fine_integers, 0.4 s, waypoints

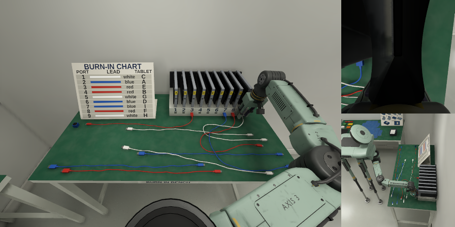R 771 -395 843, 22 0 -98, -1 -100 0, 31. Base. Head 0 43. Camera 238 0 1352, 73 0 -69, 0 -100 0
77145,-39472,84301,-31215,170,-3438,3050,0,0,0,16,7591

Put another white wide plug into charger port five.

76498,-39147,85448,-31201,103,-3461,3290,13,-4,1,20,7591
